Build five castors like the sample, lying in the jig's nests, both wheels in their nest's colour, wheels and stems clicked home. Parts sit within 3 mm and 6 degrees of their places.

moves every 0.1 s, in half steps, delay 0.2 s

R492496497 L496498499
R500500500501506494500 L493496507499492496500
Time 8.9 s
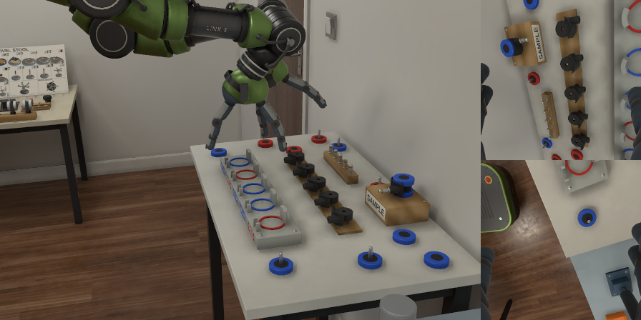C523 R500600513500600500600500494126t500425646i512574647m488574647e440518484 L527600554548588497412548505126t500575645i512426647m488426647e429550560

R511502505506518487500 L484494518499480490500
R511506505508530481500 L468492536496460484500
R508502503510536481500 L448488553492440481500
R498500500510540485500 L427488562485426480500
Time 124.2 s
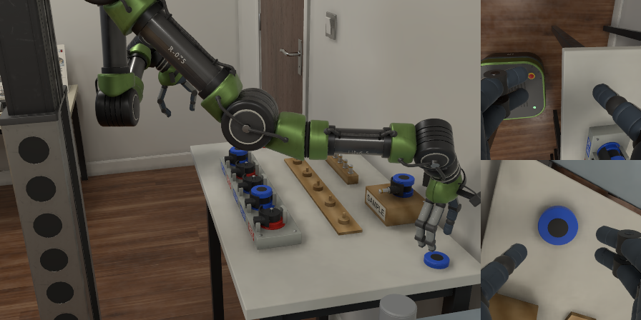C523 R600650501499600501425499434066t500458646i512541647m488541647e502583502 L447634684514599502598486511062t500540645i512461647m488461646e416605599

hold
hold
hold
R500498502
hold
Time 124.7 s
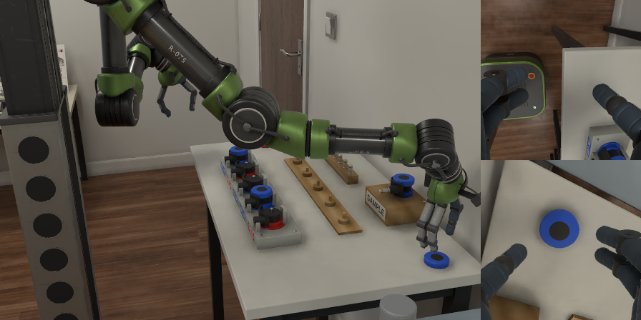C523 R600650501499600500425500434066t500458646i512541647m488541647e502583502 L447634684514599502598486511062t500540645i512461647m488461646e416605599

hold
R498498502
hold
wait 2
R496514501500502498500
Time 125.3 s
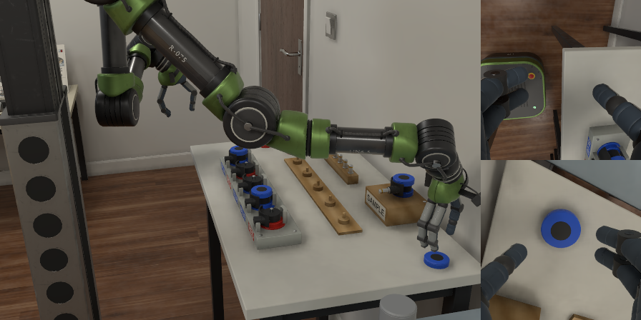C523 R600650501499600500425500434066t500458646i512541647m488541647e503582502 L447634684514599502598486511062t500540645i512461647m488461646e416605599

R496530502
R496550502
R500556502
R500552502
R498540500
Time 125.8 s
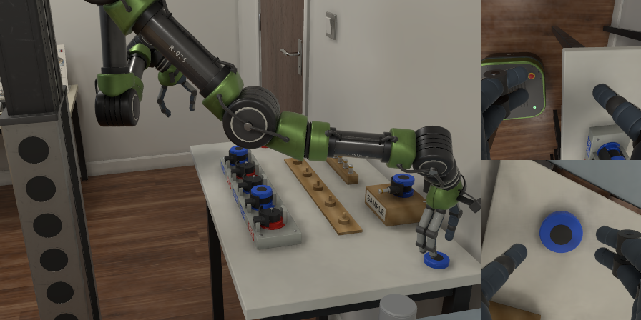C523 R600655501500600500425500434066t500458646i512541647m488541647e503582502 L447634684514599502598486511062t500540645i512461647m488461646e416605599

R498520500
R496508501
hold
hold
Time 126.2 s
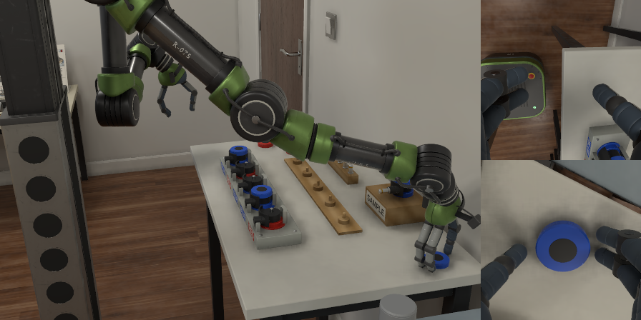C523 R601663501500600500425500434066t500458646i512541647m488541647e506579502 L447634684514599502598486511062t500540645i512461647m488461646e416605599

hold
Rt500505500i500492500m500495500
Ri500490500
Ri500495500
Rt500505500i500495500m500495500
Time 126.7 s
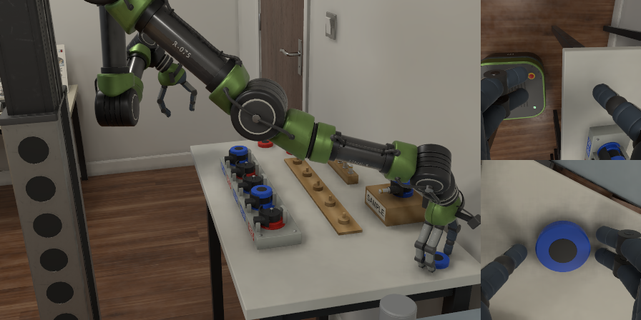C523 R601663501500600500425500434065t500459646i512540647m488541647e506578502 L447634684514599502598486511062t500540645i512461647m488461646e416605599

Rt500505500m500495500
Rt500505500m500495500
Rm500495500
Rt500503499i500498500m500498500
Rt500508498i500494499m500495499
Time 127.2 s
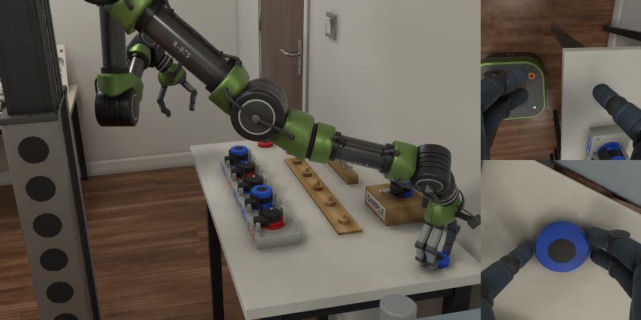C523 R601663501500600500425500434053t500464646i512532647m488536647e506579502 L447634684514599502598486511062t500540645i512461647m488461646e416605599

Rt500512497i500491498m500492498
R496492501i500490498m500491498
R493478505500498500500m500494499
R476462519502492500500t500506499i500493499m500496500
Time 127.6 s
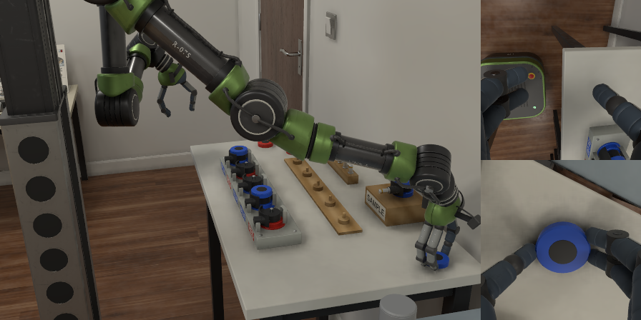C523 R600663501500600500425500434045t500469645i512530646m488532646e506579502 L447634684514599502598486511062t500540645i512461647m488461646e416605599

R447454541502486500500t500504499i500495499m500497500
R417454563500478500500t500503500i500496500m500498500
R396456582500470500500t500502500m500499500
R385462591500464500500
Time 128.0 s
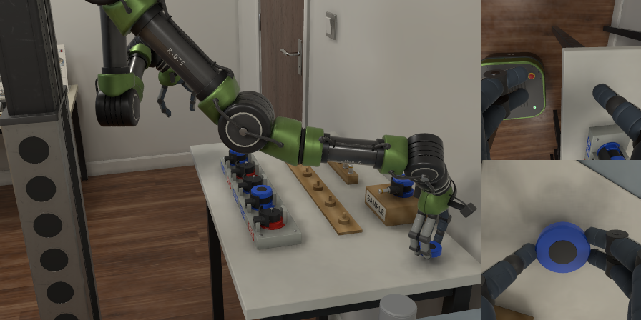C523 R595657506500600501428501430045t500469645i512530646m488532646e500585504 L447634684514599502598486511062t500540645i512461647m488461646e416605599

R379466596500458500500
R379470596500454500500t500502500i500497499
R379472598500448502500m500500501
R379474596500442502500
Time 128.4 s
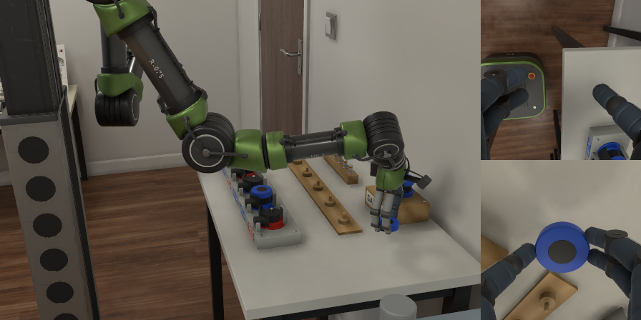C523 R575650522501600500446501416046t500468645i512530647m488532646e481598510 L447634684514599502598486511062t500540645i512461647m488461646e416605599

R377474596500440502500
R377474596500438502500m500499500
R379474598500438502500t500502500
R379474598500440502500t500501500i500498500m500500499
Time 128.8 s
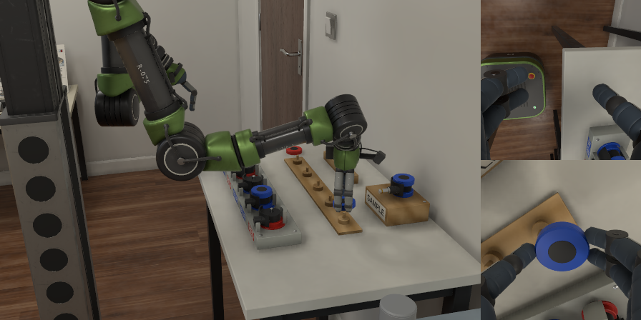C523 R554646540501600500478500402046t500468645i512530646m488533647e466604514 L447634684514599502598486511062t500540645i512461647m488461646e416605599

R379474598502444502500
R379474596502448502500
R379474596502452502500t500502500
R381476596500458502500t500503499i500496499m500498500
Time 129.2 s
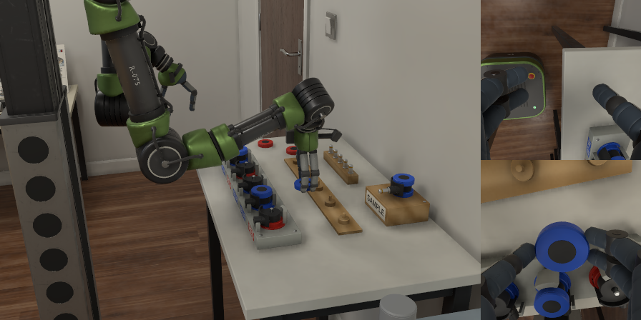C523 R533641558501600500514500401047t500468646i512530647m488532646e455606516 L447634684514599502598486511062t500540645i512461647m488461646e416605599

R383476594500464502500t500504499
R398478582500472502500
R419482563502480502500
R449490539502488502500t500502500i500497500m500499500
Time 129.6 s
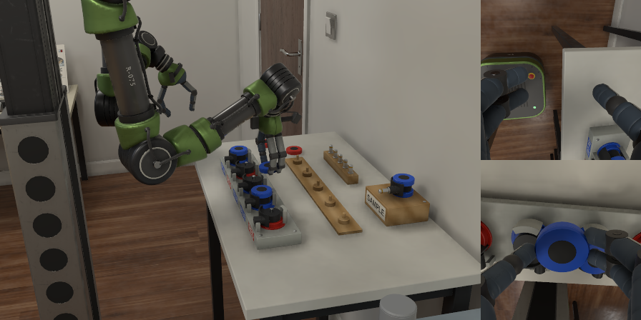C523 R512637575501600500539499408046t500468645i512530646m488532646e448607517 L447634684514599501598486511062t500540645i512461647m488461646e416605599

R474494519
hold
hold
Rt500502500m500499500
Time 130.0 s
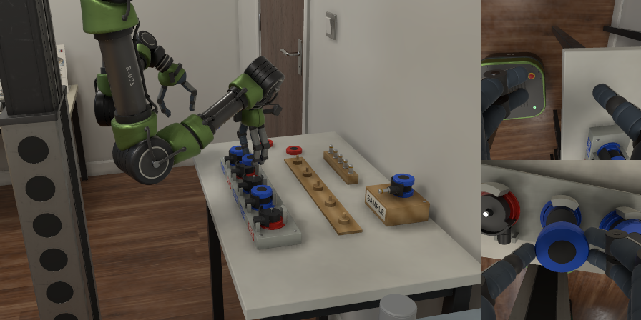C523 R504635582501600500545500411046t500468646i512530647m488532646e446607517 L447634684514599501598486511062t500540645i512461647m488461646e416605599

R498500498i500498500m500501500
Rt500501500
hold
R498500496
hold
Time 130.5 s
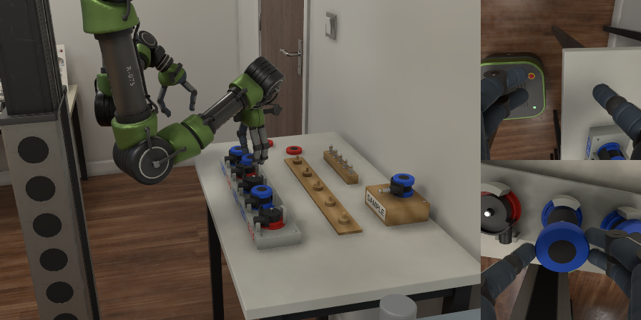C523 R504635582500600501545500411047t500468646i512530647m488533646e446607517 L447634684514599501598486511062t500540645i512461647m488461646e416605599

hold
R498498498
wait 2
R500516500497498504500
R504532501495498507500
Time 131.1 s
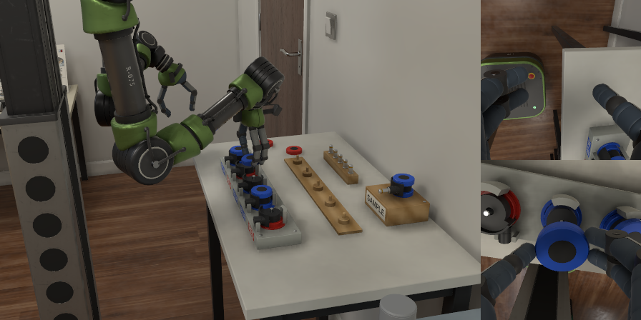C523 R504635581500600501545500411047t500468646i512530647m488533646e446607517 L447634684514599501598486511062t500540645i512461647m488461646e416605599

R506544503495500509500
R506544503495500509500
R502538502497500506500
R500528500
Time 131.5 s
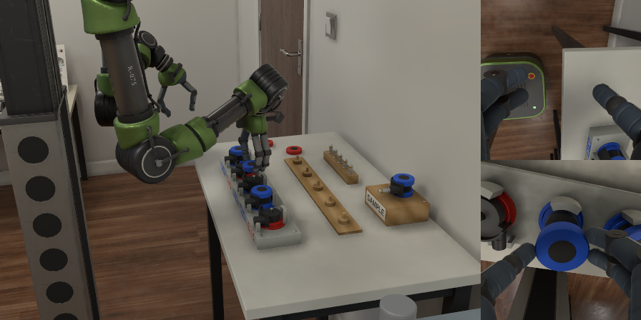C523 R504641582496600498545500411047t500468646i512530647m488533646e447607518 L447634684514599501598486511062t500540645i512461647m488461646e416605599

R496518499
R496510499
R496506499
R498506498
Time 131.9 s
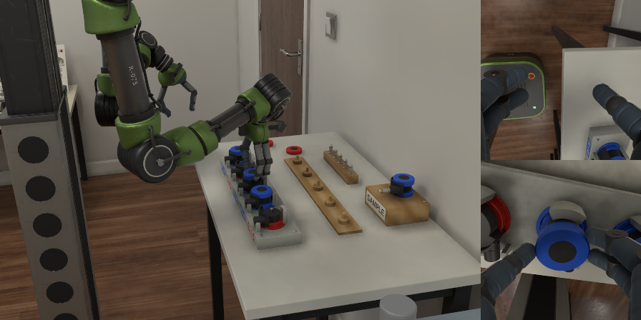C523 R505646582494600497546500411047t500468646i512530647m488533646e448607518 L447634684514599501598486511062t500540645i512461647m488461646e416605599

hold
hold
R498500498
hold
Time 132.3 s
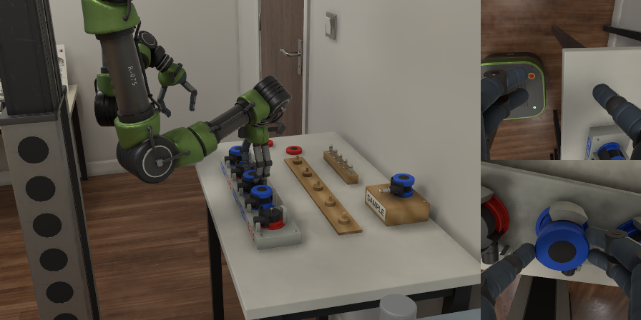C523 R505647582494600497546500411047t500468646i512530647m488533646e447607518 L447634684514599501598486511062t500540645i512461647m488461646e416605599

hold
R498498498i500499500 L516502498500504502500t500502500i500498500m500498500
R498496498t500499500i500499500 L540508497500512502500
R498494500t500498500i500502500m500502500 L574516497502524504500
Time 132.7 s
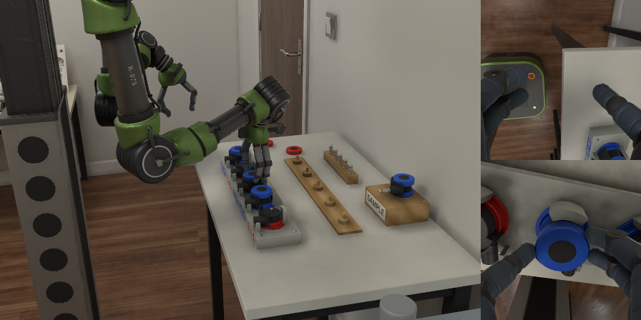C523 R504647582494600497546500411047t500468646i512530647m488533646e447607518 L447634684514599501598486511062t500540645i512461647m488461646e416605599

R500490500t500497500i500503500m500503500 L602522495502536504500
R500476500t500496500i500505500m500505500 L624526494503550506500
R502460498500504500500t500494500i500508500m500506500 L636528495503560506500
R517442490500518500500i500506500m500504500 L640530494503570508500
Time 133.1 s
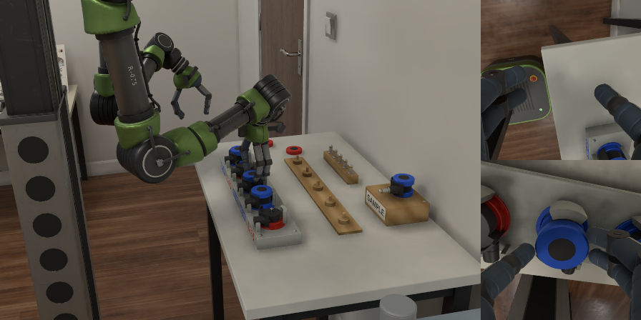C523 R505646582494600497546500411051t500465646i512532647m488535646e448607518 L461637684511599501599489495065t500541645i512460647m488460646e413606603

R537430475500536498500m500502500 L640530494503576508500
R564432447500556498500 L640528494505578507500
R583444423499568496500 L640528494505574507500
R591462406499578496500 L636526493503562506500
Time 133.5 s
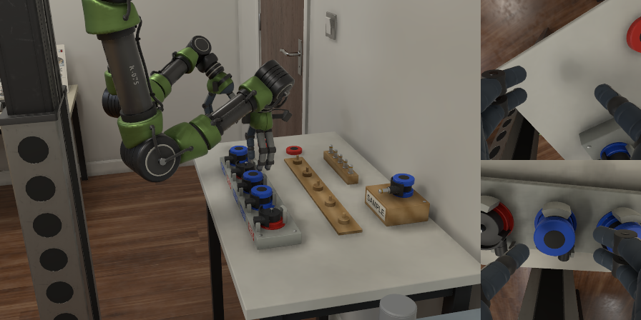C523 R509636580494600498533500406061t500460646i512539647m488539646e449607519 L486643683505600499588495454065t500542645i512460647m488460646e417608621

R590476400501582496500 L628524492503550506500
R582488401501586496500 L600518493501536504500
R572494402501586496500 L570512495500524502500
R558498404501586496500 L536506497
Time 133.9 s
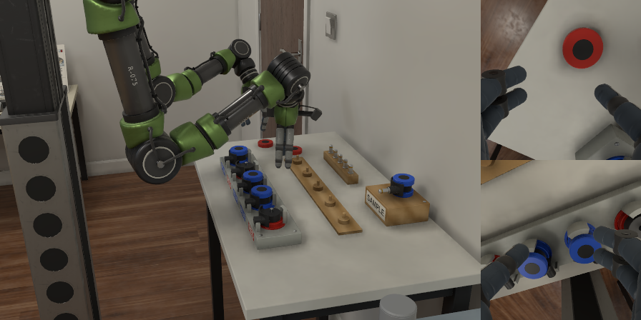C523 R525629564495600501485500401062t500460646i512539647m488539646e451607517 L510648682500600500565500424065t500542645i512460647m488460646e434605636

R546498401501586496500 L514500498
R530498391501586494500
R515500381501584494500
R493502370503576494500
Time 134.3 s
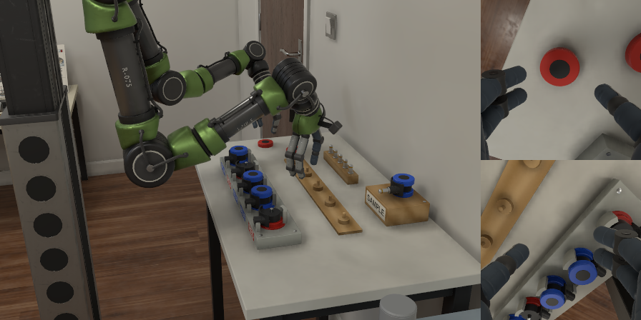C523 R536628546498600504436502423062t500460646i512539647m488539646e448607514 L517650681499600500559500420065t500542645i512460647m488460646e441602640

R472502360503566494500
R450502359501550494500
R432500363499536494500
R419500369499522494500
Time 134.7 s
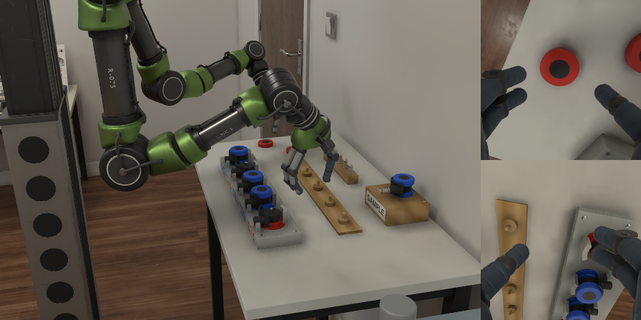C523 R534628523504600507409507459062t500460646i512539647m488539646e438608512 L517650681499600500559500420065t500542645i512460647m488460646e441602640

R411500374499512494500
R406502379497506494500
R404502381497502494500
R402504383
